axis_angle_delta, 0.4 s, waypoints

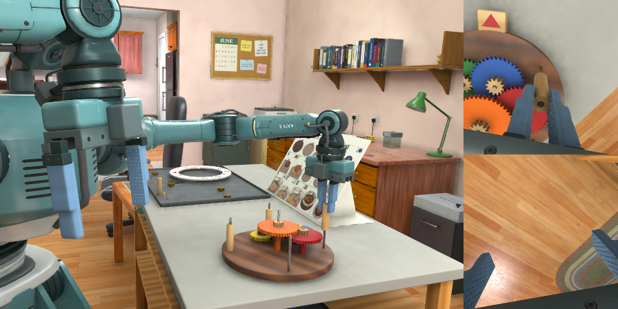R 363 -199 283, 12 0 -99, 0 100 0, 110. L 531 427 130, 0 0 -100, 90 -44 0, 16. Base. Camera 637 -559 424, -34 93 -17, 94 35 3

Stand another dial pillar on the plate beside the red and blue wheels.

right position: 0.0 0.0 0.0
left position: 0.0 0.0 -3.7; rotation: 0.03 -1.00 -0.05 0.1; gripper: 0.0
base: 0.0 0.0 0.0
